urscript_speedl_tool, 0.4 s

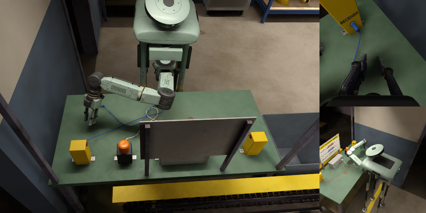R -336 1087 787, -23 90 -37, -85 0 53, 32. Base. Camera 1187, 4 77 64, 100 -5 0

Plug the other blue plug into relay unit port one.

speedl(in_tool([-0.121, 0.057, -0.047, -0.29, -0.06, 0.63]), a=5)
rq_move(187)
set_base([0.000, 0.000, 0.000])
